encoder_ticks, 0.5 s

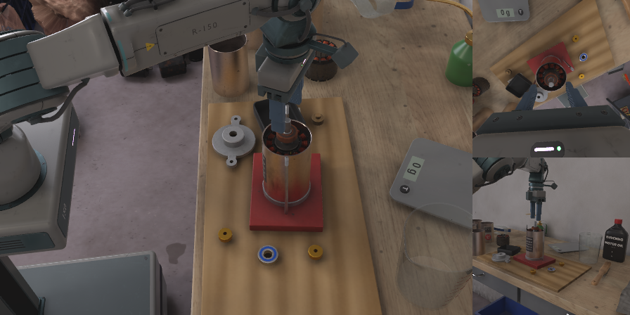R joints 52 47 77 76 -45 90 -129, 604 -113 232, 0 0 -100, -52 -85 0, 58. Torso joints 530. Camera 502 -737 868, 2 65 -76, 99 -10 -6
2639,2587,2919,2917,1530,3069,575,58,530

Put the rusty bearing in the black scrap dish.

2650,2615,2913,2970,1504,3020,600,46,530
